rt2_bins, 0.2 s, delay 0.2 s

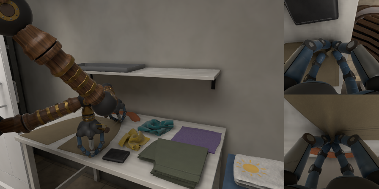R 819 -92 25, 45 0 -89, 63 70 32, 7, tips 0 -16 179, 17 3 180, 0 11 180, -15 0 180. L 388 -210 20, 0 0 -100, -71 -70 -1, 33, tips 0 14 180, 16 -1 180, 1 -39 179, -19 -1 179. Base. Camera -260 -855 545, 85 45 -25, 46 -89 -3

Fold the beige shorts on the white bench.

0 127 128 128 128 128 128 255 128 128 129 128 128 128 128 129 128 131 128 129 128 128 128 128 128 128 243 128 117 122 117 128 120 128 142 122 142 128 120 128 128 128
